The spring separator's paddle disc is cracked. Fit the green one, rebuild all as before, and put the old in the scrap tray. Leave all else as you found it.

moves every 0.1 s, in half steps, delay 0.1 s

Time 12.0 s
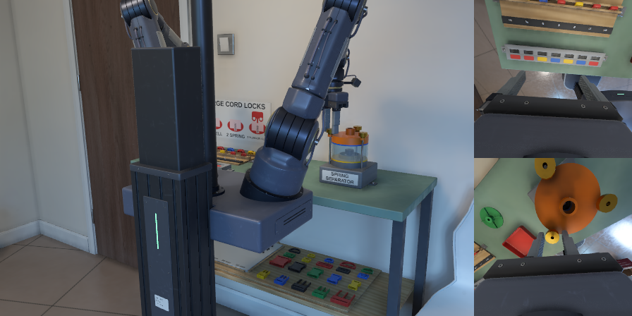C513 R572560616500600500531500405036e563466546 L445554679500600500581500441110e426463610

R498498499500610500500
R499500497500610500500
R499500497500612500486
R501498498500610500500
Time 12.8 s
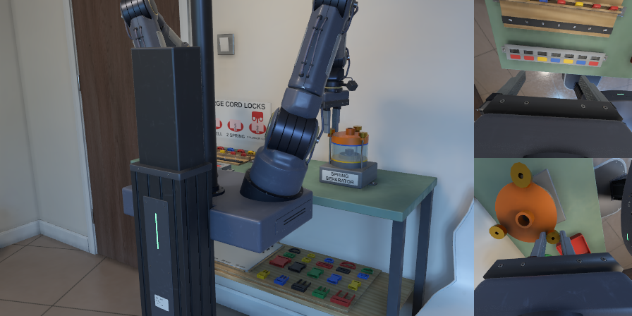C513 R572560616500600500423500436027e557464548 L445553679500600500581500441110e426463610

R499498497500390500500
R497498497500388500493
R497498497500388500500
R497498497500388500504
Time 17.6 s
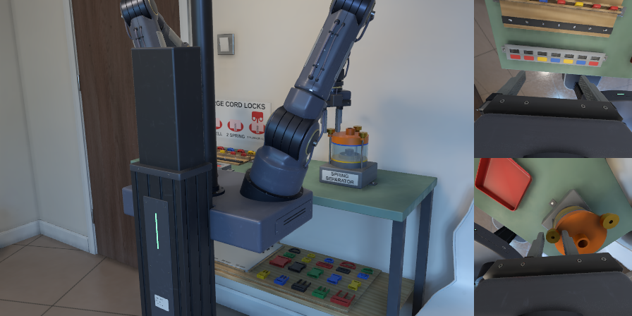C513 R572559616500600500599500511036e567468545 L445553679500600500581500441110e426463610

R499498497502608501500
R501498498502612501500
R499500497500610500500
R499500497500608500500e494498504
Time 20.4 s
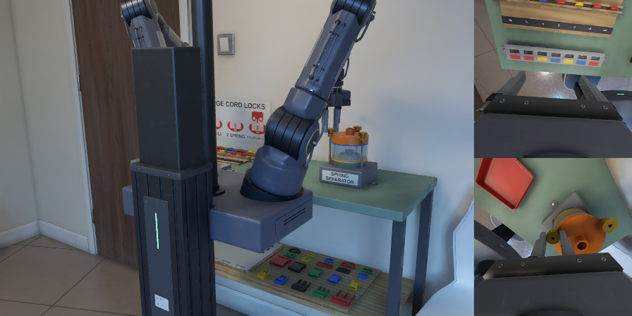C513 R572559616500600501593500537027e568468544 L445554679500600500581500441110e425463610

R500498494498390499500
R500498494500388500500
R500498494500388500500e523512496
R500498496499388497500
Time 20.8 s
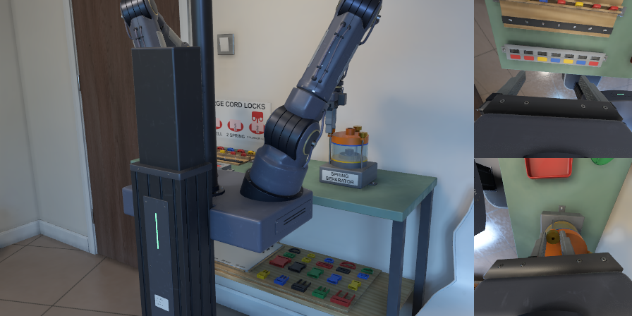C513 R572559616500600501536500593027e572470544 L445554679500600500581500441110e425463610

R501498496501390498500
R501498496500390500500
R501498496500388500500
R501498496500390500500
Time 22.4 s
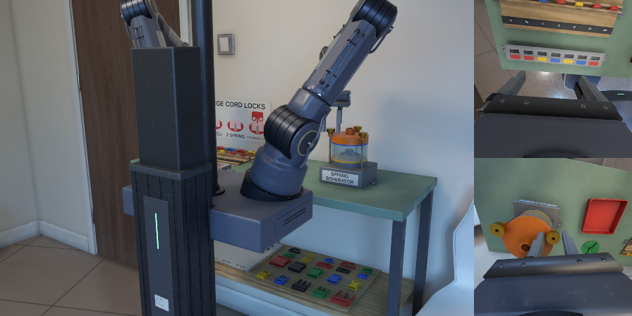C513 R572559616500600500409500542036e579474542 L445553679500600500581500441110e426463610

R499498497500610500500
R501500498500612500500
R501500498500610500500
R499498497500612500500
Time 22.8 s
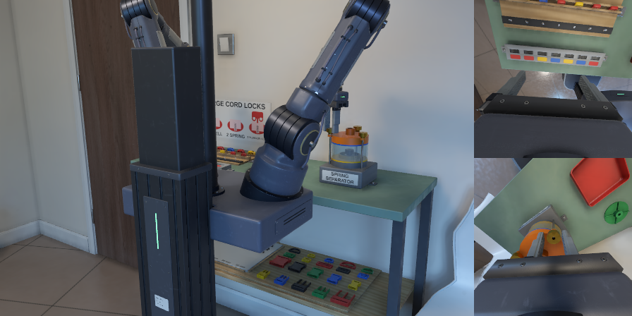C513 R572559616500600500469500595036e575472543 L445553679500600500581500441110e426463610

R499498497500610500500
R499498497500612500500
R500498500500610500500
R500498500500610500500
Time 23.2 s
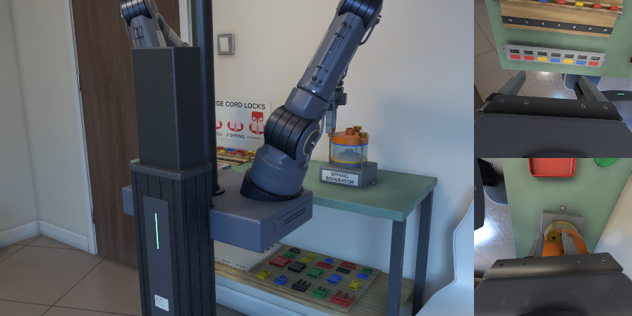C513 R572559616500600500550500587036e571469544 L445553679500600500581500441110e426463610

R499500497500608500500
R499500497500610500500
R499498497500612500500
R501498498500608500500
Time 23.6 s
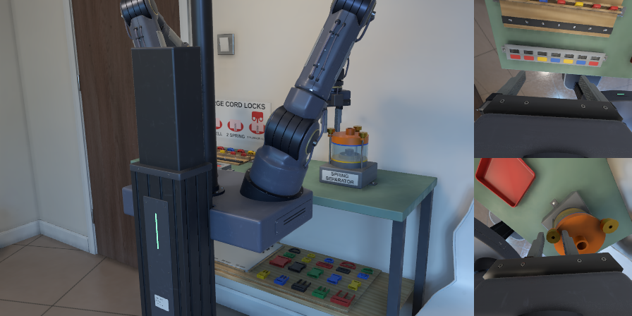C513 R572559616500600500598500520036e568468545 L445553679500600500581500441110e426463610

R501498498500608500500
R499498497500610500500
R499500497501612498500e491498501
R499500497500610500500
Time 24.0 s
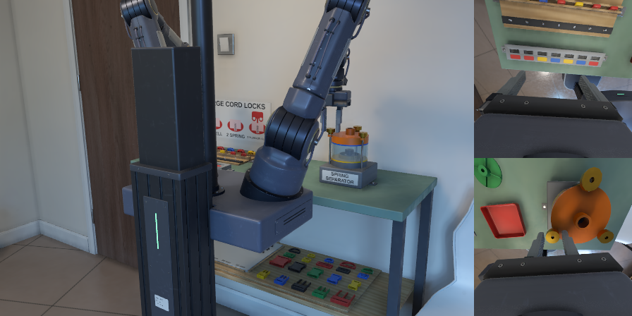C513 R572559616500600500581500441036e565466546 L445554679500600500581500441110e426463610

R501498498502610501500
R501498498500610500500
R499500497500610500500
R499500497500610500500
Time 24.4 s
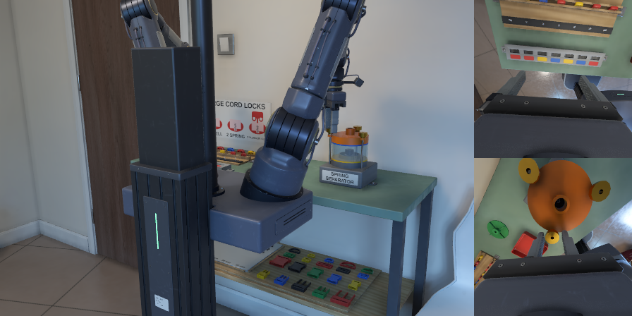C513 R572559616500600500510500401036e562466546 L445553679500600500581500441110e426463610

R501498498500610500500
R501498498502612501486
R499498497501612498500
R499498497500594500500
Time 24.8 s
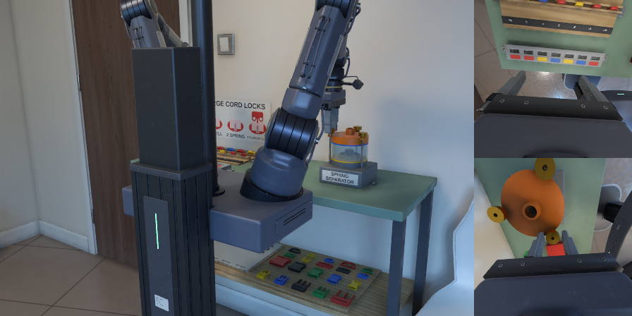C513 R572559616500600500433500426036e559465547 L445553679500600500581500441110e426463610

R501500498500516500500
R499500497500434500500
R499500497500396500500
R499500497500388500493
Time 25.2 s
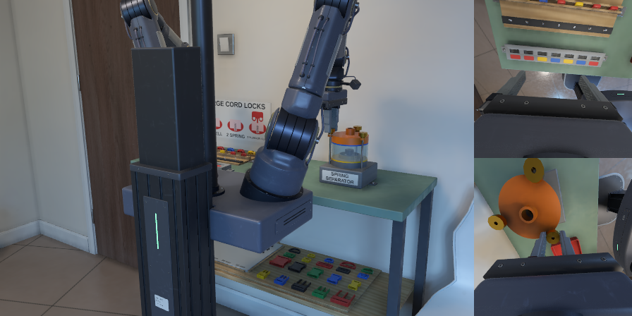C513 R572559616500600500446500416027e559465547 L445553679500600500581500441110e426463610

R497500497500390500504
R497500497500390500500
R498500495500390500500
R498500495500386500500
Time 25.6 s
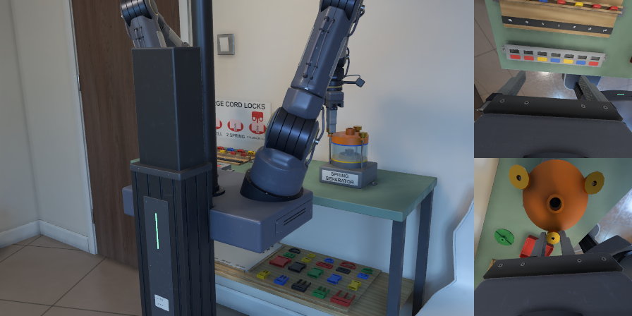C513 R572559616500600500516500401027e561465546 L445554679500600500581500441110e426463610

R498500495500388500500
R498500495500388500500
R498500495498390499500
R498500495498392499500
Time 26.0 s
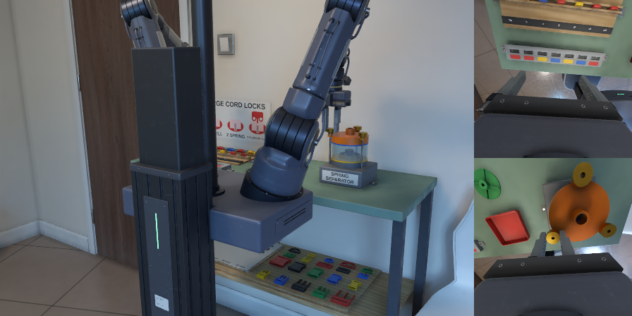C513 R572559616500600501584500446027e564466545 L445554679500600500581500441110e425463610

R498500495498388499500
R500500494498390499500
R500500494498390499500
R500500494498388499500
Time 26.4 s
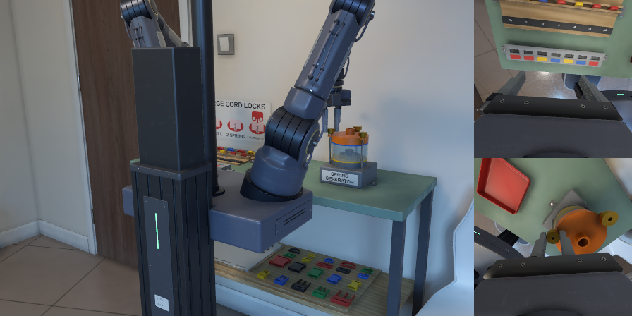C513 R572559616500600501596500527027e567468544 L445554679500600500581500441110e425463610

R500500494498390499500
R500500494498388499500
R500500494499388497500e523512496
R500500494499390497500
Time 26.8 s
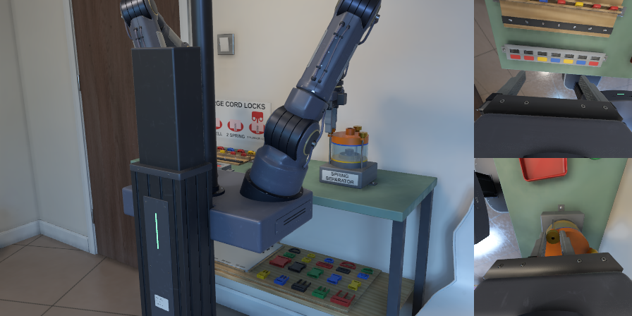C513 R572559616500600500544500590027e571469544 L445554679500600500581500441110e425463610

R500500496500392500500
R500500496500390500500
R501500496500388500500
R501500496500388500500
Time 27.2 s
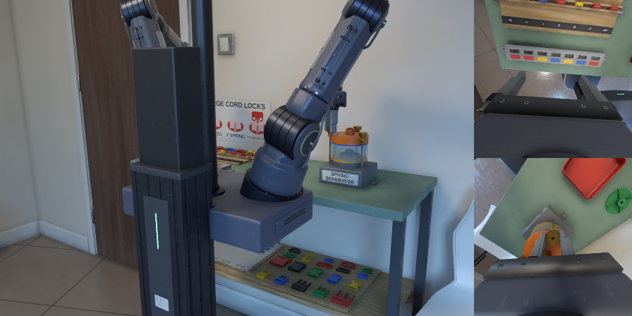C513 R572559616500600500464500593027e575472543 L445554679500600500581500441110e426463610

R501500496500390500500
R501500496500398500510
R500500496500436500509
hold
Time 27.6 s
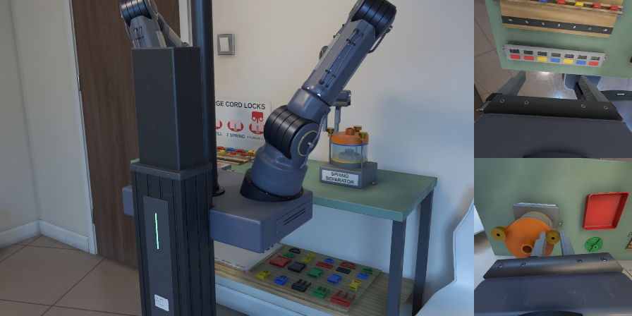C513 R572559616500600500408500539027e579474542 L445554679500600500581500441110e426463610

hold
R501498498500500500500
hold
hold
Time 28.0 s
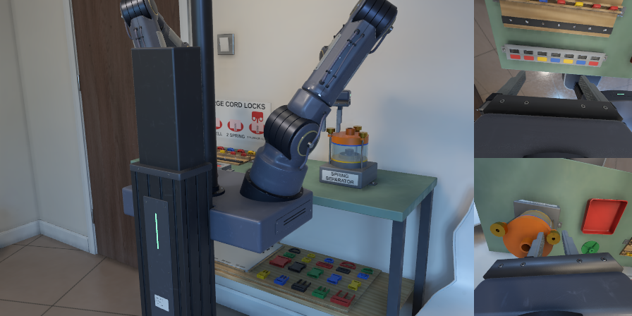C513 R572559616500600500407500538036e579474542 L445553679500600500581500441110e426463610

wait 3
R498500499501546498500
R498500499501594498500
R499498497500610500500
R501498498500610500500
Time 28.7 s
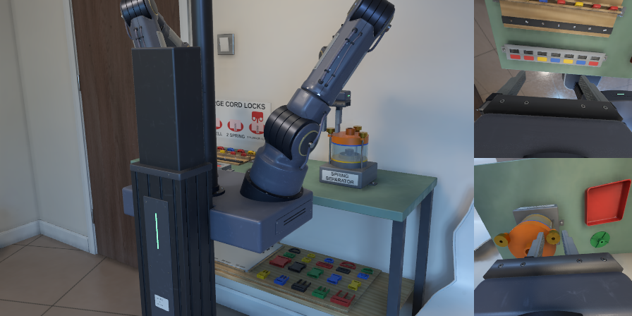C513 R572559616501600500426500567036e577473542 L445553679500600500581500441110e426463610

R501498498500610500500
R499498497502612501500
R499498497502610501500
R499500497500610500500
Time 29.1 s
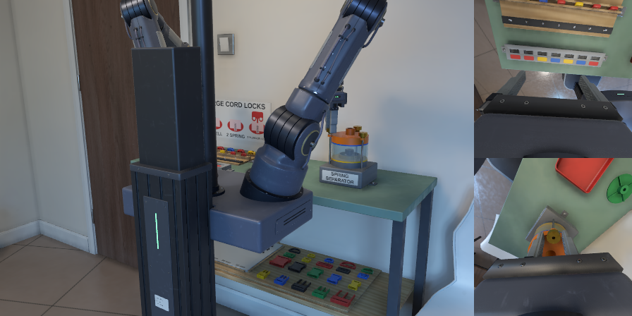C513 R572559616500600500500500600036e573471543 L445553679500600500581500441110e426463610

R500500500500610500500
R501498498500608500500
R499498497500610500500
R499498497500610500500
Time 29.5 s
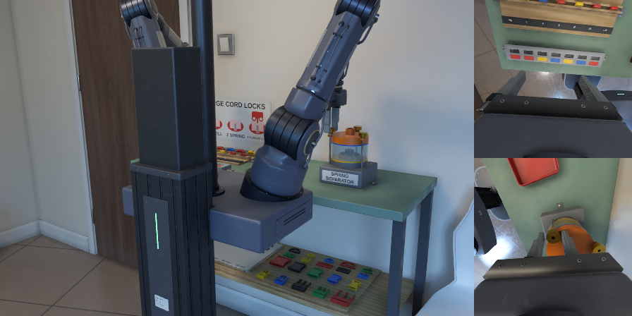C513 R572559616500600500574500567036e570469544 L445553679500600500581500441110e426463610

R501498498500610500500
R501498498500610500500
R499500497500610500500
R499500497502610501500
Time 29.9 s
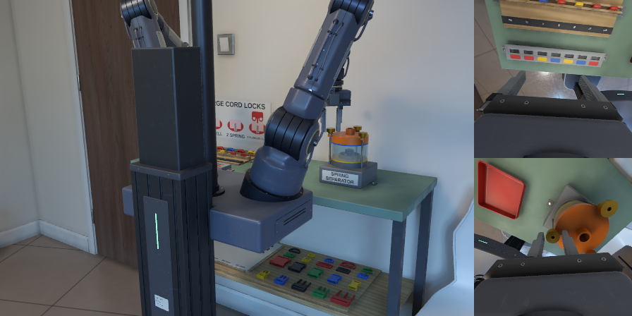C513 R572559616500600500598500480036e566467545 L445553679500600500581500441110e426463610

R499498497502612501500
R499498497500612500500
R500500500500608500500
R500500500500608500500
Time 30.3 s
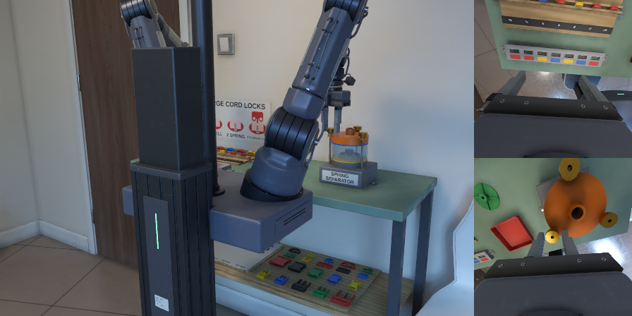C513 R572559616500600500559500419036e563466546 L445553679500600500581500441110e426463610

R499498497500610500500
R499498497500610500486
R499500497502610501500e493498502
R501500498502594501500
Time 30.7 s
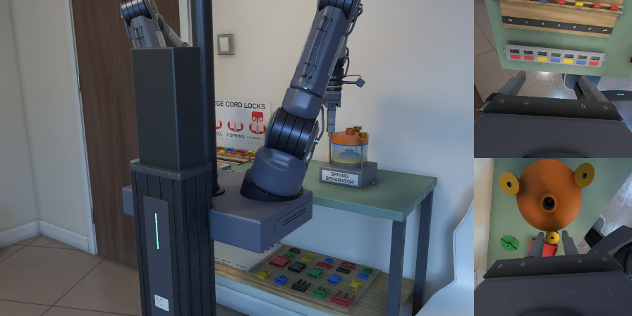C513 R572559616500600500479500402036e560465547 L445553679500600500581500441110e426463610

R501498496500516500500
R499498497500434500500
R498498495500396500500
R498498495500390500490
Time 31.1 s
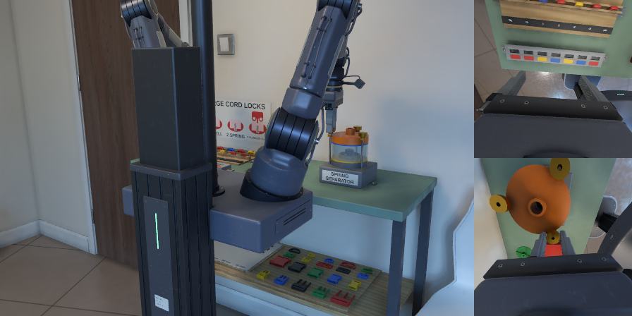C513 R572559616500600500465500406027e560465547 L445554679500600500581500441110e426463610

R498498495498388499500
R498498495498388499500
R498498495500388500500
R498498495500388500500
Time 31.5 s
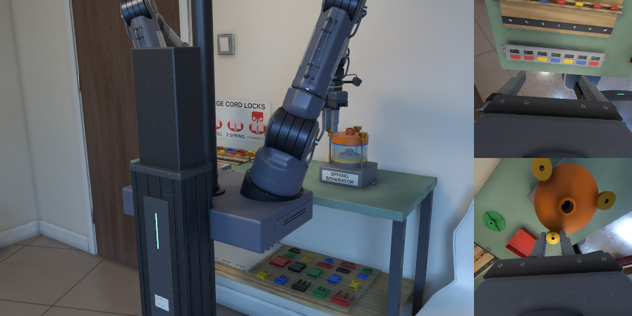C513 R572559616500600500546500411027e563466546 L445554679500600500581500441110e425463610

R498498495498390499500
R498498495498388499500
R498498495498388499500
R500498494498388499500
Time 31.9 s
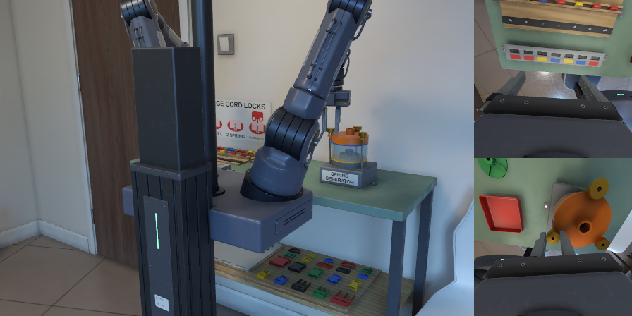C513 R572559616500600501597500474027e566467545 L445553679500600500581500441110e425463610

R500498494498386499500
R500496494499388497500
R500496494501388498500
R500496494500388500500
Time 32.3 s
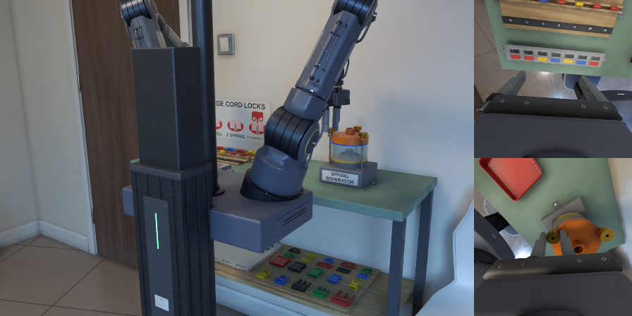C513 R572559616500600500584500555027e569469544 L445554679500600500581500441110e425463610

R500496494499386497500
R500496496499390497500
R500496496498386499500
R500496496500390500500
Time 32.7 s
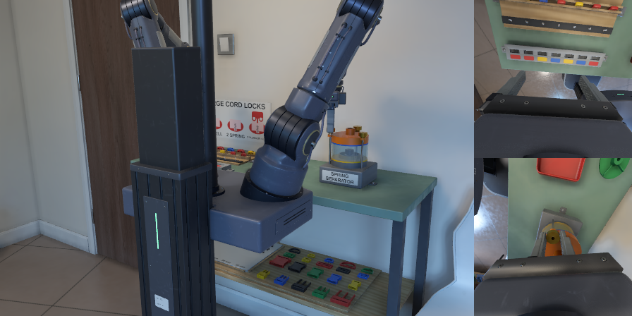C513 R572559616500600500505500600027e573471543 L445553679500600500581500441110e425463610

R501496496500388500500e524514494
R501496496500390500500
R501498496500388500500
R499498497500398500500
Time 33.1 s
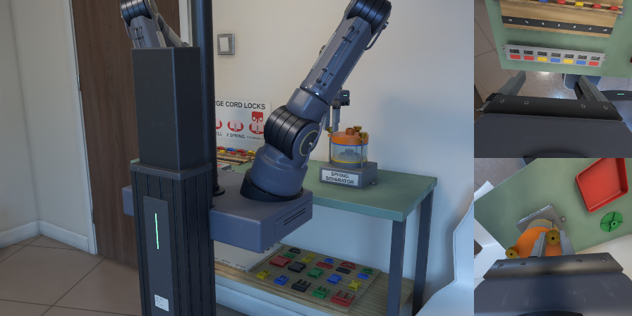C513 R572558616500600500436500577027e577473542 L445554679500600500581500441110e426463610

R499498497500434500500
hold
hold
hold
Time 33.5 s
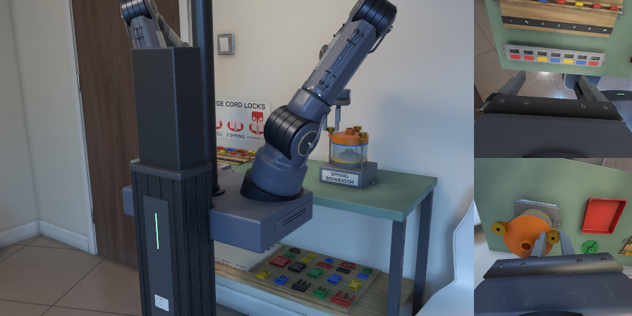C513 R572558616500600500407500538027e579474542 L445553679500600500581500441110e426464610

R501480498500514500500
R498464499500532500500
R495466507500560500500
R492482516500586500500
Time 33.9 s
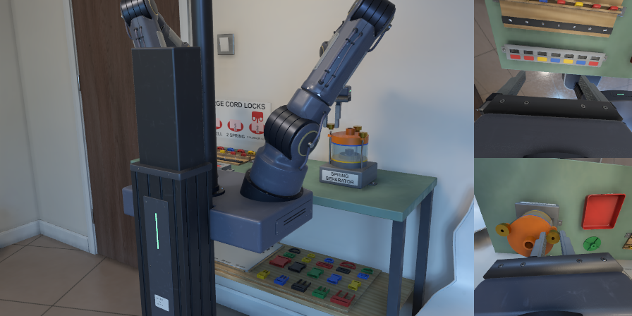C513 R572554616500600500412500548027e577473541 L445553679500600500581500441110e426463610

R489498524500594500500
R485510528500594500500
R482522536500594500500
R479532543500596500500
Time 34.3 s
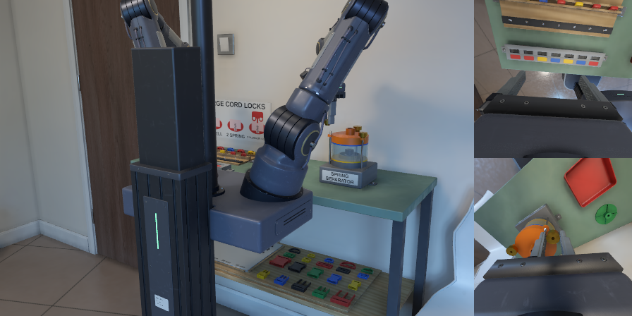C513 R570553621500600500463500593027e575472546 L445553679500600500581500441110e426464610

R477542549501600498500
R476548551501598498500
R475554553502600501500
R476558551502598501500
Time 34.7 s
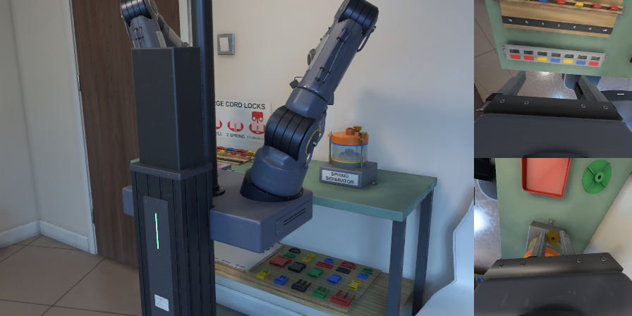C513 R565563632501600500535500594027e573475560 L445553679500600500581500441110e426464610

R477562549502598501500
R477564549500600500500
R481564544500600500500
R482566540503600499500
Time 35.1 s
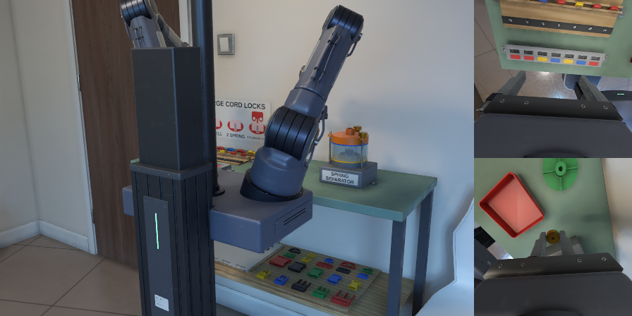C513 R560576643500600499589500545027e568480575 L445554679500600500581500441110e425463610

R485562533503598499500
R488556525502598501500
R492546514502586501500
R496536505500570500500
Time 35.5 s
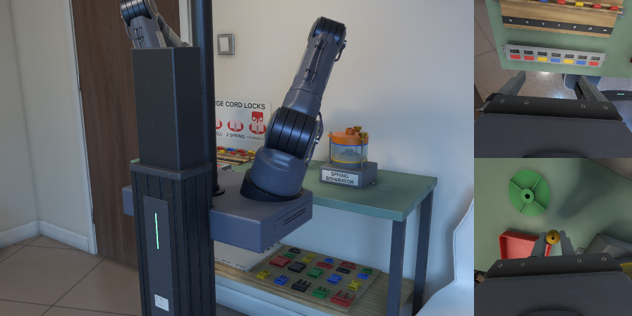C513 R556591651500600500596500472027e560486588 L445554679500600500581500441110e425463609

R499530502500540500500e495516518
R501526498500514500500
R501514496
hold
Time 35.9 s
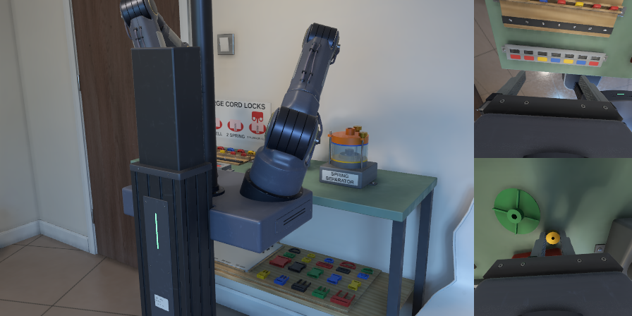C513 R556598653500600500581500441027e558489592 L445554679500600500581500441110e425463610

hold
R499500497500500500515
hold
hold
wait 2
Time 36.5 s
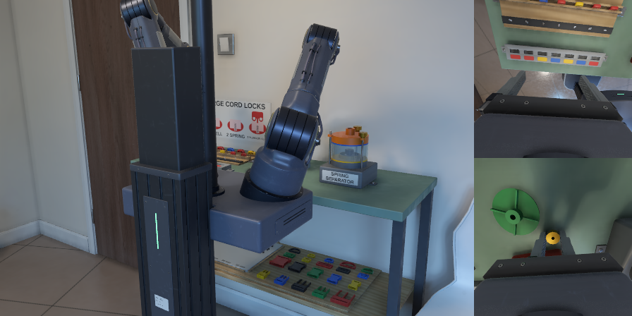C513 R556598652501600500581499441031e558489592 L445554679500600500581500441110e426463610

hold
hold
hold
R501474498
R503448497502508501500
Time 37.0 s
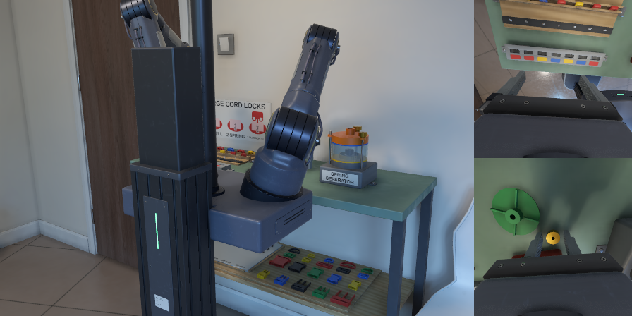C513 R556597652500600500581499442042e558488592 L445554679500600500581500441110e425464610

R509436493502542501500
R519434484500578500500
R533430476500592500500
R544426470500592500500
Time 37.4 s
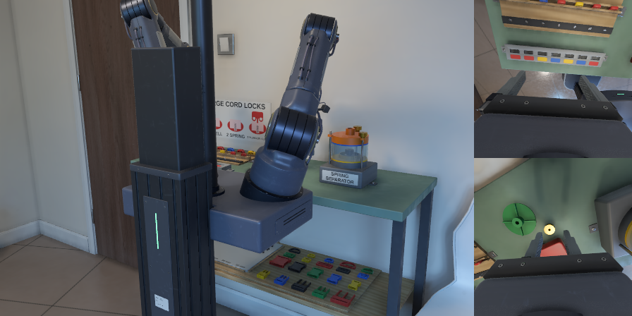C513 R559584650500600500552500414042e555482586 L445554679500600500581500441110e425463610

R554426465500590500500
R558428462500586500500
R563432458500582500500
R566434457500582500500
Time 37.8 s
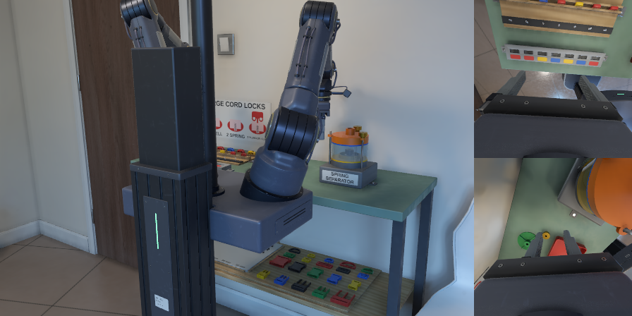C513 R570568643500600500487500401042e553474577 L445554679500600500581500441110e426463610

R567438455500586500500
R567446455500588500500
R567452455500592500500
R563464458500594500500
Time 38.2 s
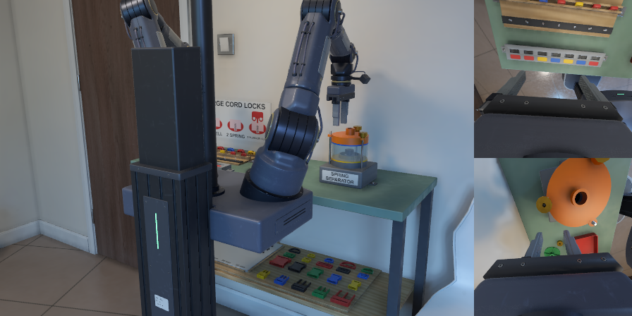C513 R585555634500600500428500430042e553469568 L445554679500600500581500441110e426463610

R554480465500596500500
R541498473500590500500
R524518483500576500500
R507534492500556500500
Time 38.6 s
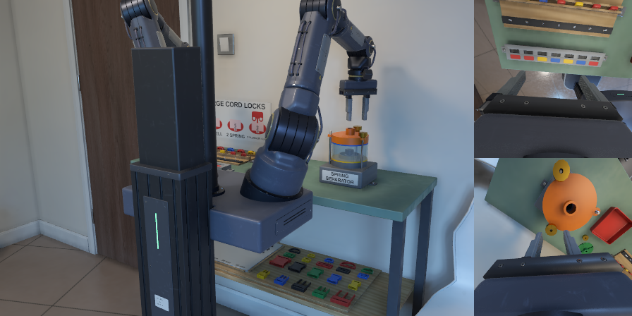C513 R596553627500600500400500493042e552468567 L445553679500600500581500441110e426464610

R501536498500530500500
R499528497500510500474
R500516496
hold
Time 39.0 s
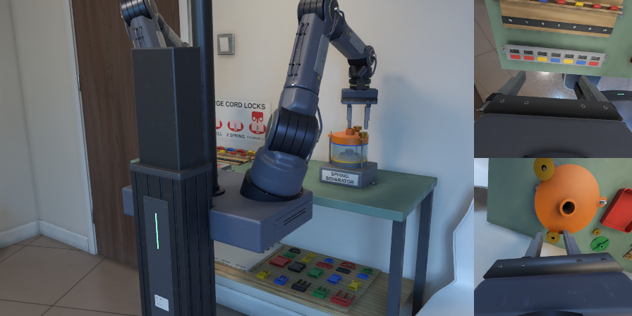C513 R596560627500600500401500513042e552470570 L445554679500600500581500441110e426463610

hold
hold
hold
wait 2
R501498498500452500500
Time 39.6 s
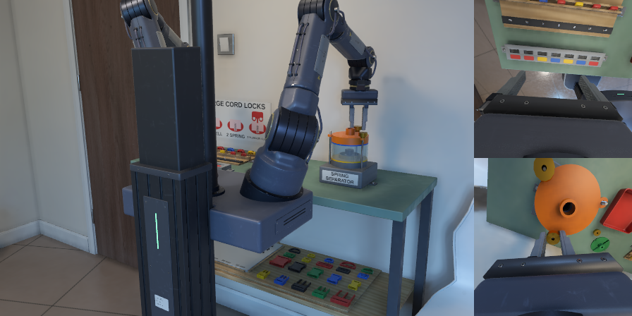C513 R596560627500600500401500512027e552470570 L445554679500600500581500441110e426463610

R501498498500406500500
R500498500500390500500
R498498499500392500500
R498498499500388500500
